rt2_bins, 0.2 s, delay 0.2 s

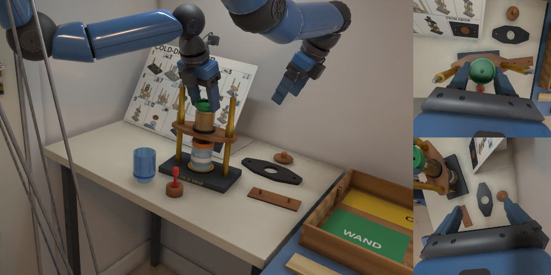R 667 -204 238, 0 37 -93, 100 0 0, 94. L 512 -53 210, 37 -4 -93, -10 -100 0, 54. Base. Camera -289 -592 540, 76 50 -40, 58 -81 8

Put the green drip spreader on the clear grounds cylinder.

0 128 128 128 128 128 128 0 128 128 123 128 128 128 134 128 128 128
